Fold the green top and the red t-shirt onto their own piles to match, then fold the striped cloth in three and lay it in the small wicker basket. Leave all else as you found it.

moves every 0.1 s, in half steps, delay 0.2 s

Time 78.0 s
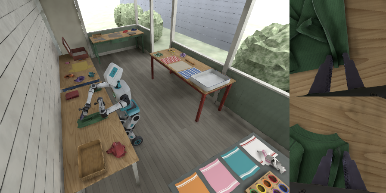C539 R261865586443581485456485589024e310783664 L336868623495599511456488589024e369799545

R509502485496500498500 L507500484
R511502479 L511500479500500500500
R509502480 L509500480
R510502482 L510500482
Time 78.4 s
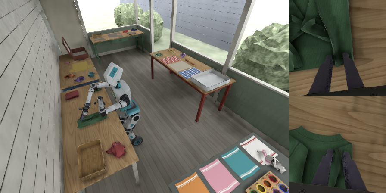C539 R262865583446582481456492589024e309784667 L337868621497600505456494589024e367798549

R512502481 L510502482
R511502479 L509502480
R507498481500500500503 L509496480500500500503e512492481
R505478490 L507478489e505480490
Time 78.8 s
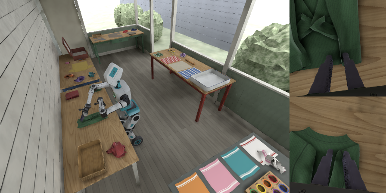C539 R264865579446582481456492589024e310785663 L340868617497600505456494589024e369798545

R501454497501500502506 L502458496500500500506
R500444500 L500448500
R502448503500498500500 L501450497500502500500
R508458521501490494500 L504458483498514504500
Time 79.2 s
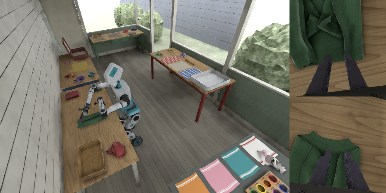C539 R265859577445581481456491589030e311783661 L340862615497600505456494589030e371794542

R516466542504482491500 L508468467497528507500
R521470550504478488500 L511474460496534509500
R521472550504478488503 L511476460496534509503
R521472550504478488500 L509474461495534508500
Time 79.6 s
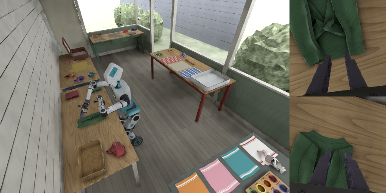C539 R268850585452585477446492583030e308775673 L342853609493600504472494596030e375789536

R522472552506478487504 L511474460495534508504
R522472552507478489500 L511474460496534509500
R522470552505478490500 L511474460498534508500
R522470552504478488500 L511476460498534508500
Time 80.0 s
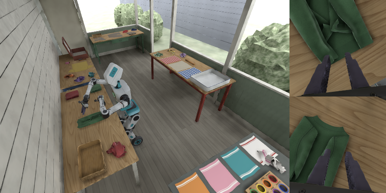C539 R273843596464589473432494573034e306771688 L344847601487599504498495600034e382786529

R522472552506478487500 L511476460496534509500
R522472552507478489500 L512474462495534508500
R524474551505478490503 L511474465495532508500
R537486538502472492500 L507484477500530507500
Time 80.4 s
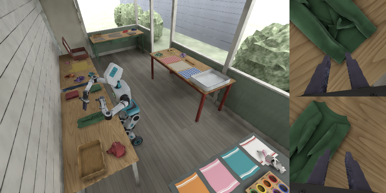C539 R278838606475592471421498562034e306770698 L346842593482598506521497598034e390785523

R551498525501468497500e505500539 L501496490503528505500e533502485
R556506519500466500500 L501502497503526505500
R556506519500466500500 L503500498502524503500
R556508519499466498500 L502498499504524502500
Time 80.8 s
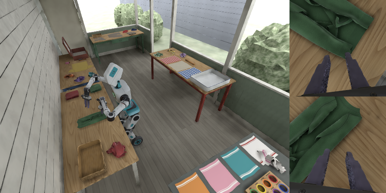C539 R287835613485594468410500543037e307770708 L347840589479597511542499591034e398785517

R553506517499468498500 L501500497505524504500
R538504512500478500500 L501502497502518503500
R521502508502488499500 L502500499501510502500
R512502504502492499500 L500498500501504502500
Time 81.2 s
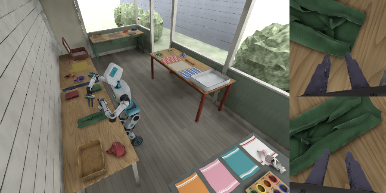C539 R298836617493593465402500520037e309772715 L348840588479596518558498581034e403787515

R511502503500492500500 L500500500501504502500
R512502504500494500500 L502500499500504500500
R510502505499494498500 L502500499500504500500
R518502498500490500500e492542498 L500500500501506502500
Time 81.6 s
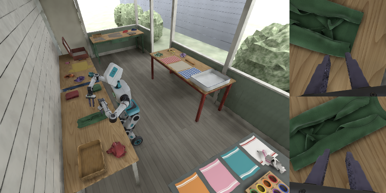C539 R301837618495593465401500514037e309772717 L348840588479596519562498579034e404788514

R526502493500486500500e483594487 L500500500501506502500
R515502502e486626485 L500500500500506500500e500502500
R495502515499502498500e498614492 L500500500501508502500e506500499
R491500512e503566501 L502500499504516502500
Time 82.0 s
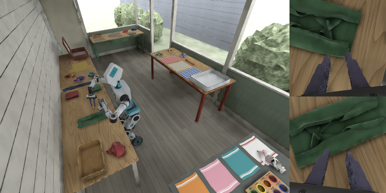C539 R306837618498593464400501506037e307782716 L348839588479596520565498576034e405788514

L503500498504518502500
L502502496501512502500
R500500500
hold
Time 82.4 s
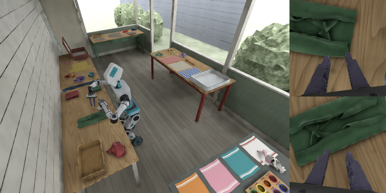C539 R305837620498593464400501508037e307798716 L349840588480595524572498569034e407789513

hold
hold
R504502502501514494500 L501502502500502500500
R510504505502528487500 L502504503501506502500
R514504508502532485500 L502504503501508502500
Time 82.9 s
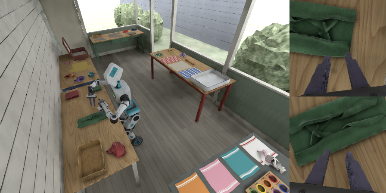C539 R305837620498593464400501508037e307798716 L349840588480595524573498568034e408789513

R512504509504530483500 L501504502500508500500
R511506510504530483500 L499504503500508500500
R512506509504532483500 L499506503500508500500
R514504508504532483500 L502506503501508502500
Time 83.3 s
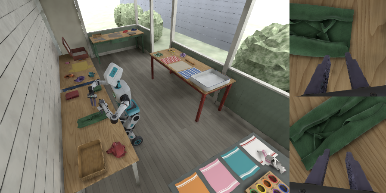C539 R307838621501594466405511529037e307798716 L349840588480595525577498564034e408790513

R514504508504530483500 L502504503501508502500
R512506509502530485500 L501504502501506502500
R512506509502532485500 L501504502500506500500
R514504508504532483500 L501504502500508500500
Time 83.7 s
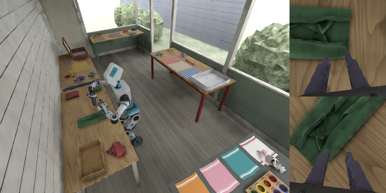C539 R310839623505595468418522553037e307799717 L349841589481594527581499559034e408791513

R513504506504530483500 L501506502500508500500
R511504507502530485500 L501506502501508502500
R512504509501532483500 L502504503501508502500
R514504508503532482500 L502504503500508500500
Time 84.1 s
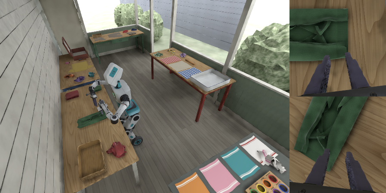C539 R313840625508595469434529569037e308799718 L349842589483594528583499555034e408792513

R513504506504530483500 L501504502500508500500
R513504506504530483500 L501506502501508502500
R514504508504530483500 L501504502501506502500
R512504509502530485500 L501504502500506500500
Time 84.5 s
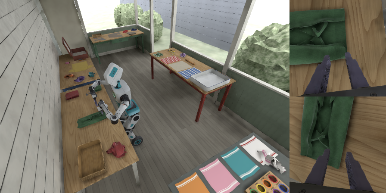C539 R315841626512594468456534583037e309800720 L350843590484594530587499550034e408793513

R511506507502532485500 L499504503500506500500
R514508501503532486500 L501506506499506503500
R518508496502530487500 L501508506
R518510496503530489500 L501508506499500503500
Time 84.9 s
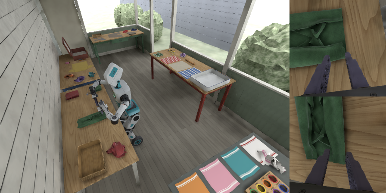C539 R318842628516593466482536591037e310801723 L350844590485594531589499545034e408794513

R517510497503530489500e502500508 L501508509498500504500
R520510497502530487500e504498510 L500508507
R518508496502532487500 L501508506499500503500
R518510496503532489500 L501508506499498503500
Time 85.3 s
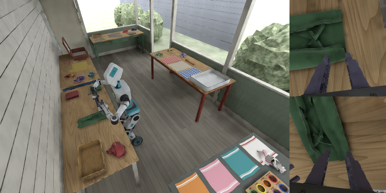C539 R323844627516592464510535593037e311801724 L350846592483594530590503544034e407795513

R518510496503530489500 L501508506498500504500
R518510496502530487500 L501508509
R518510496502530487500 L500508507499500503500
R518510496501532490500 L500508507499498503500
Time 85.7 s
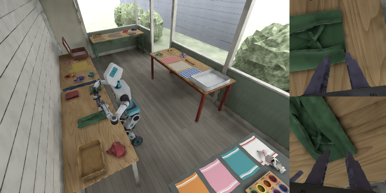C539 R326846626515591462531532589037e311802725 L350848593481594529590505544034e407795514

R518510496501532490500 L501508506498500504500
R517510497502530487500 L502508508
R517510497502530487500 L500508507499500503500
R517510497503532489500 L500508507499500503500
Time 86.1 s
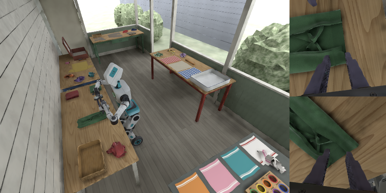C539 R330848625514590459554528579037e311804725 L351850595479594528589507544034e406796514

R520510497503532489500 L501508506498500504500
R518510496502530487500 L501508506
R518510496502530487500 L500508507499500503500
R518510496502532487500 L500508507499500503500
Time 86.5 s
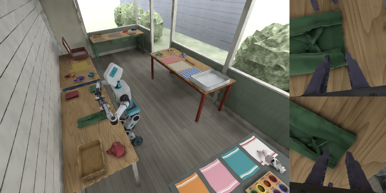C539 R335851624512590458576520562037e312806725 L351852597476593527589510544034e405797515

R517514497501530490500 L501510506
R511532498501518494500 L500530504498500501500
R504552500 L499552503
R500560500e511520510 L500562500e504526500
